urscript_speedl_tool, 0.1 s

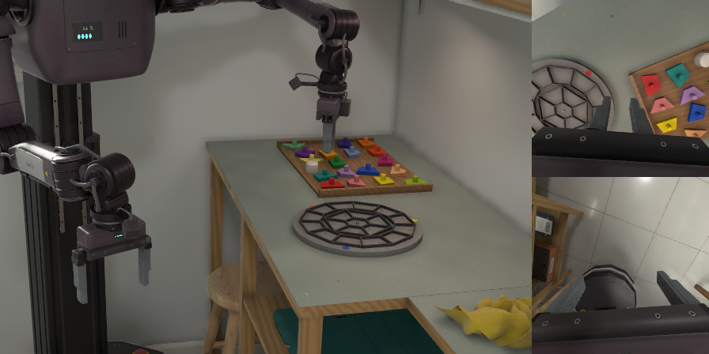R -251 654 1265, 0 100 0, -79 0 -61, 110. L 164 542 1798, -1 100 0, 25 0 97, 28. Base. Camera 1465, 1 33 94, 100 -3 0

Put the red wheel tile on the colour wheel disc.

speedl(in_tool([0.000, 0.000, 0.000, 0.00, 0.00, 0.00]), a=5) # right
rq_move(0) # right
speedl(in_tool([-0.001, 0.208, 0.094, 0.01, -0.03, -0.55]), a=5) # left
rq_move(189) # left
set_base([0.000, 0.000, 0.00])
